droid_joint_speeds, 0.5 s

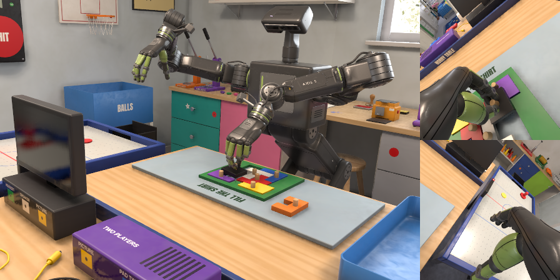R joints 104 49 -67 98 -104 98 -135, 515 -237 262, 0 0 -100, 100 0 0, 96, tips 15 -12 123, 21 106 124, 4 106 125, -13 107 122, -28 104 102. L joints 117 43 -123 104 70 -48 70, 555 170 60, 2 -9 -100, -100 6 -3, 5, tips 15 -34 125, 24 -55 126, 7 -54 126, -10 -41 62, -22 -40 56. Torso joints 238. Base. Camera 1426 848 436, -72 -64 -27, -67 74 4

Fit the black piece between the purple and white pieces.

[0.00, 0.00, 0.00, 0.00, 0.00, 0.00, 0.00, 0.00, 0.000, 0.000, 0.000, 0.000, 0.000, 0.000, 0.000, 0.000, 0.000, 0.000, 0.000, 0.000, 0.000, 0.000, 0.000, 0.00, -0.08, -0.03, -0.02, -0.03, -0.10, -0.01, 1.00, 0.000, 0.000, 0.000, 0.000, 0.000, 0.000, 0.000, 0.000, 0.000, 0.000, 0.000, 0.000, 0.000, 0.000, 0.000, 0.000, 0.000, 0.000, 0.000]
